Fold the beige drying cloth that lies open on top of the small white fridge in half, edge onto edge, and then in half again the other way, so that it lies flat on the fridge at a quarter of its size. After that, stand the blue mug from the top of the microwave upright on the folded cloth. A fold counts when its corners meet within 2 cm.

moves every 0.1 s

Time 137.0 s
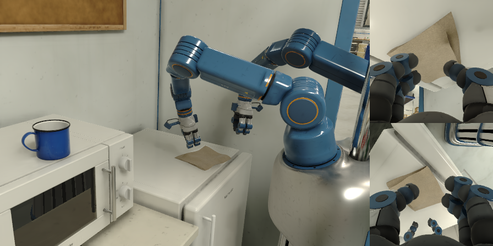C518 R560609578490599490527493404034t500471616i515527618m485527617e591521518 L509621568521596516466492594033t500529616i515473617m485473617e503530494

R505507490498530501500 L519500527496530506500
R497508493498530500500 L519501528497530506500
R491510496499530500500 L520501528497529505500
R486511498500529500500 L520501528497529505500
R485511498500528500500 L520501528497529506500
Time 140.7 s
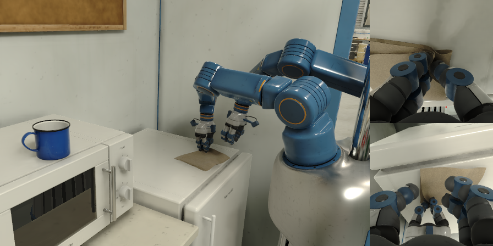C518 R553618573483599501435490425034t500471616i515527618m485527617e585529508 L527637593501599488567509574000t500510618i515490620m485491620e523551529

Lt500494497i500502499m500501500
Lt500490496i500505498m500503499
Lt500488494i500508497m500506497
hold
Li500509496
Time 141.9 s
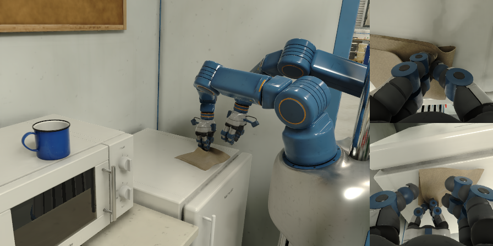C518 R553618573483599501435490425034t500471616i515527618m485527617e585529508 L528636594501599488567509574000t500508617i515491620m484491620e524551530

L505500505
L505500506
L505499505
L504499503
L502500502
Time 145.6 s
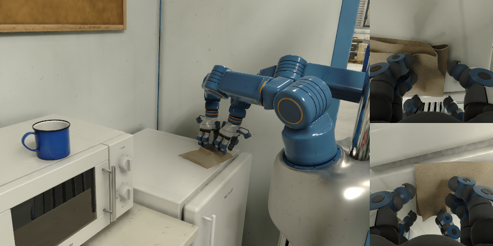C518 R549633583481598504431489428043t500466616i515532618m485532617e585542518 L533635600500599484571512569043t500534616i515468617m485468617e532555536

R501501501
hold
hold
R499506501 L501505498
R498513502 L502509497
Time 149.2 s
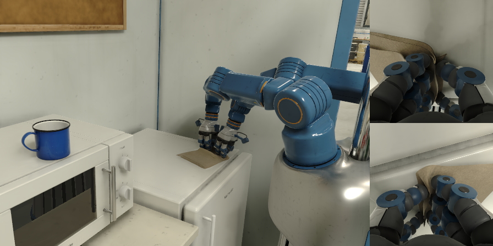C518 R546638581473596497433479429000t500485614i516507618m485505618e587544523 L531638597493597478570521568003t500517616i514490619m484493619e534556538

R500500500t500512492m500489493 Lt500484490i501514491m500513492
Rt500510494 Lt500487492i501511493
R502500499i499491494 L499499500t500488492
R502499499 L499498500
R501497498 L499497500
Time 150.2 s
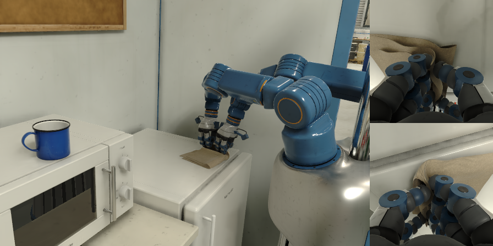C518 R545633581473596497432479429000t500487613i517505617m484504618e586541521 L530634596493597477571521568000t500513614i514493616m484494619e532553536

R498491496 L496490498
R499493497t500510493i499491494 L497492499
hold
hold
hold
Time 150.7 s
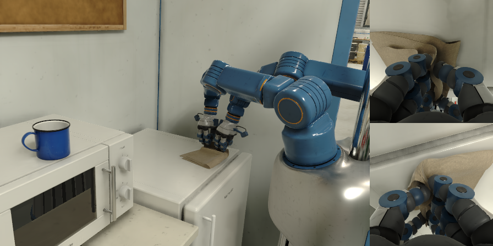C518 R544631580473596497433479429000t500487613i517504617m484504618e586540520 L529631595494597477571521568000t500513614i514493616m484494619e530551535

R498493499 L497492501
R496487499 L494486501
R494485500 L492485502
R493488501 L491488503
R492491504 L490491506
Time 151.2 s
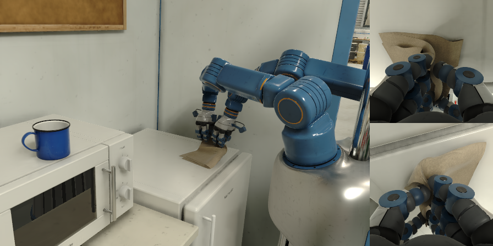C518 R541626580473596497432479429000t500487613i517504617m484504618e586538520 L526626596494597477571521568000t500513614i514493617m484494619e530548535

R491494505 L489493507
R491495504 L489494507
R492495504 L490495506
R496497502 L494497503
hold
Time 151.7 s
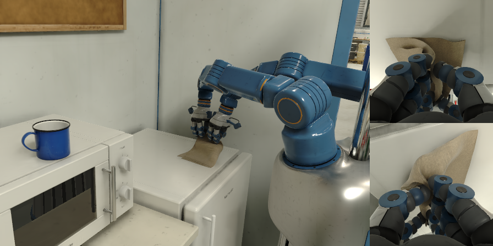C518 R537623583473596497433479429000t500487613i517504617m484504618e587540523 L522624598494597477571521568000t500513614i514493617m484494619e532550536

hold
R505504497 L503503499
R509509495 L508508497
R512511494 L510510496
R512511494 L510510497
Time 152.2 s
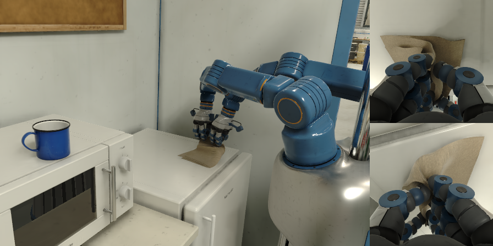C518 R540626582473596497432479429000t500487613i517504617m484504618e587540522 L525627597494597477571521568000t500513614i514493616m484494619e532550536

R512511495 L509510497
R511511496 L508510498
R510512498 L507511500
R509512499 L507511501
R508511501 L506510502
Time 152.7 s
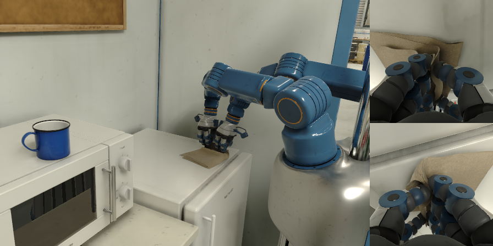C518 R545633581473596497433479429000t500487613i517504617m484504618e587541522 L530633597494597477571521568000t500513614i514493617m484494619e532553537

R506510501 L504508503
R504506500 L502505502
hold
hold
hold
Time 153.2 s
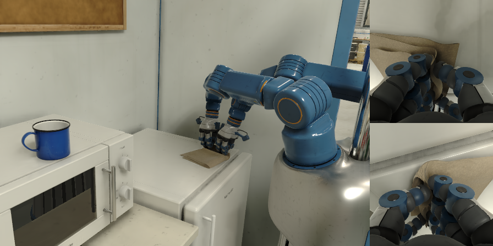C518 R546635582473596497433479429000t500487613i517504617m484504618e587542523 L531636597494597477571521568000t500513614i514493616m484494619e534555537

R502500500i499491495m500490494 L500500501m501511493
R503500501t500504497i499499498m500498498 L501500502t500499498i501498500m501500499
R504499501t500492501i499514502m501513501 L502499503t500518502i501477503m500479502
R504499502t500483502i499522501m501524500 L503499504t500532503i501463502m500464500
R505499504t500481503i499524500m501524500 L504499504t500530502i501465501m500464499
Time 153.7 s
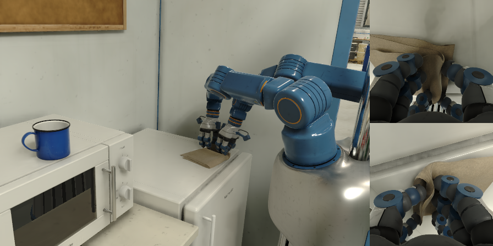C518 R547636583473596497432479429008t500481614i516512617m485511618e587542524 L532635599493597477570521568023t500526616i515479619m484482620e535555538

R505498505t500487502i499518500m500517500e501501502 L505499504t500522500i501476499
R505498504t500494501m500511500e500502501 L505498504t500511499i500487498m500484498
R505498503 L506498504
R505497504 L505497504
R505494504 L504495504
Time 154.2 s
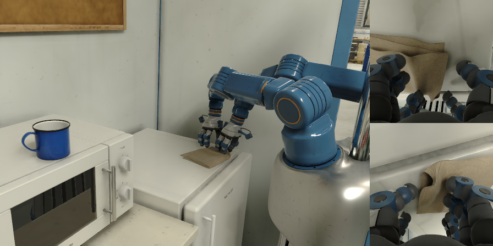C518 R550635585473596497432479429037t500469616i515529617m485529618e588542525 L535635601493597477570521568069t500547616i515456618m484455618e539556540

R505489501 L502490504500499500500i500499500
R505482498500498500500 L500485502501498500500
R510477495500491500500 L497482497503493500500
R515475493500483500500 L494483493505487500500
R519478492500476500500 L492485489507482500500
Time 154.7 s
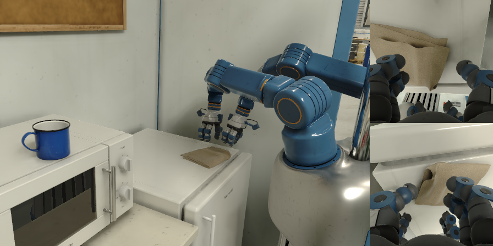C518 R556624584474596492446479418038t500469616i515530617m485530618e589533524 L534627600496598482560517578070t500547616i515455618m484454618e534550538

R520483492501471500500 L491488486508478500500
R520489492505470500500 L491492483508476500500
R519493492508470501500 L491495482508475500500
R517496491511471503500 L491496482507475500500
R515499491514472504500e502481488 L493497483506474500500
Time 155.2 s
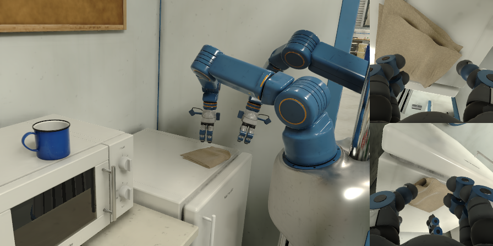C518 R566619580476597492499492400038t500469616i515530617m485530618e592523523 L529623591500600496518504598070t500547616i515455618m484454618e520538525

R514502491517473505500e503481488 L495499484504474500500
R514503492518474506500e507480493 L495500484503474500500
R514505492518474506500e510480499 L495501484501473500500
R513505492519475506500e511483503 L496501484500473500500
R513506492519475507500e508490504 L497502484500474500500
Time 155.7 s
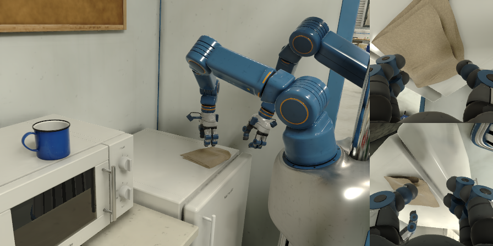C518 R573621576465593508540523411038t500469616i515530617m485530618e596513521 L527623583500600500473500596070t500547616i515455618m484454618e516530517

R513506492519475507500e501500501 L497502484500474500500
R512506493519475507500e493509497 L497501486500475500500
R511505494518477506500 L498501487500478500500
R508504496514482505500 L498501489500482500500
R506502497510488504500 L499501492500486500500
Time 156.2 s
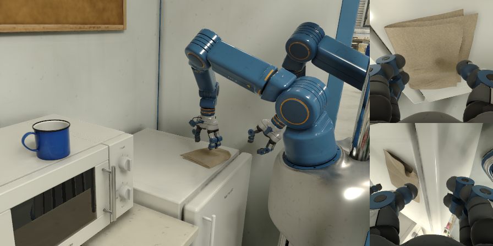C518 R580625573446582518566555449038t500469616i515530617m485530618e594517520 L526625575500600500432500574070t500547616i515455618m484454618e515525513

R503501498505493502500 L499501495500492500500
hold
R500500500
hold
R499500500 L500499501500502500500t500503500i500497500m500497500
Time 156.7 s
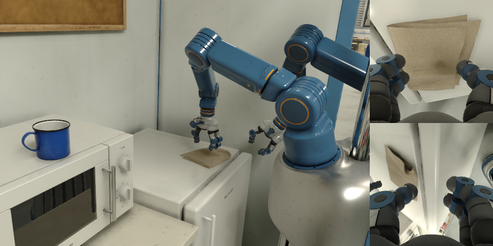C518 R580625572445581518568557453038t500469616i515530617m485530618e593518520 L526625574500600500429500571070t500547616i515455618m484454618e515525513

R491499502499500499500 L499499504500510501500t500508500i500491500m500492500
R481499505498500498500 L497500508500519501500t500514500i500486500m500486500
R473498508496499497500 L496500511499526501500t500515500i500485500m500484499
R468498509495499496500 L495500512499530502500t500512499i500488499
R465497511495499496500e499503501 L495500513500532502500
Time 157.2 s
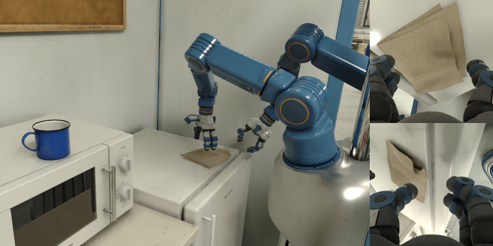C518 R567624576449585512571550451038t500469616i515530617m485530618e593518520 L523625580498600500466499594102t500563616i515439618m484438618e515529515

R464497511495499496500e496509501 L495500513500533501500t500503500
R463497510496499495500 L495500513500533501500i500498500
R464498510496499496500 L495500513500533502500
R467501510495499497500 L495500513500532502500
R472506510496500497500 L496499513500532501500
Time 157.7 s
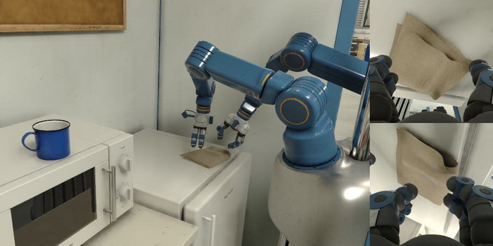C518 R549624581455589504576541449038t500469616i515530617m485530618e591525522 L521625586496600501521500598106t500565616i515436617m484436617e515534518

R479511509497500497500 L495500513500533501500
R486514507 L495500513500533502500
R493514505499500500500 L495501513500532502500
R499513503 L496504513500531501500
R501511502 L496511510500526501500
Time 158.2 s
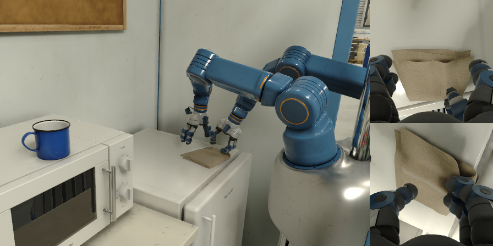C518 R542632584458591501577536448038t500469616i515530617m485530618e589536526 L518627594495600504577502564106t500565616i515436617m484436617e516541521

R501509501 L497517506500519501500
R501508501 L499518503500510501500
R502508501 L500515501
R502505500 L500508500
hold
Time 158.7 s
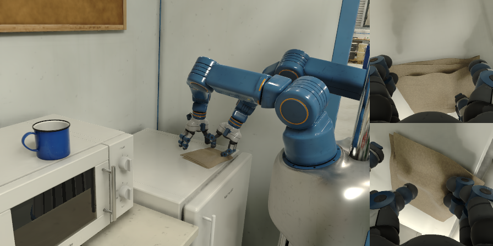C518 R543635585458591501577537448038t500469616i515530617m485530618e590538528 L517634596494600504584503553106t500565616i515436617m484436617e517547523

hold
R500500500
hold
L500501500
L501505501501501499500
L501508502
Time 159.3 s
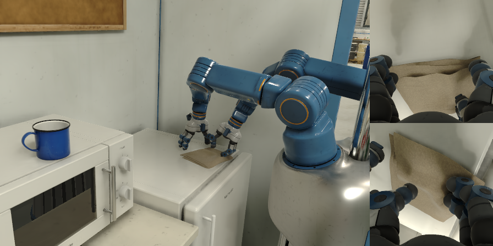C518 R543635585458591502577537448038t500469616i515530617m485530618e590539528 L517635596495600505585502553106t500565616i515436617m484436617e517548523

R500501500i501500500 L500509502
L500508502
R501501499 L500507501500501500500
R500501499 L501506500
R500501500 L500504500
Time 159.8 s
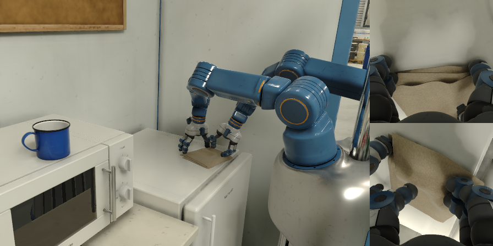C518 R543636585458591502577537448038t500469616i515529617m485530618e590539528 L517639597495600505585501552106t500565616i515436617m484436617e518551524

hold
hold
Ri501502501 Lm501500501
hold
L500501499500499500500t500503500i500497500m501497501
Ri501503501 L499502498500497500500t500506500i500494500m501494500
